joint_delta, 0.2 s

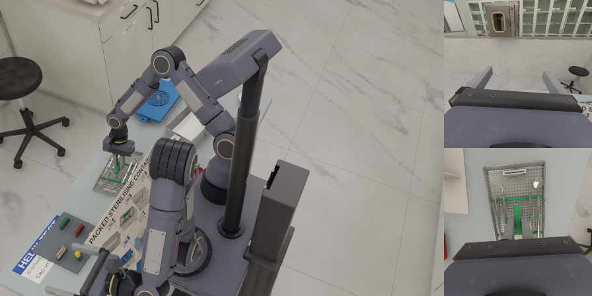R joints 4 57 4 92 -15 35 90, 496 -131 44, -5 25 -97, 98 19 0, 14. L joints 93 -22 -8 144 87 89 32, 249 415 418, 99 15 -7, 14 -98 -10, 110. Torso joints 571. Base. Camera -220 701 1421, 22 -61 -76, -91 -40 6

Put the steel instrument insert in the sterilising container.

R499488504501500514493487 L500500499500500501500500 B500500500
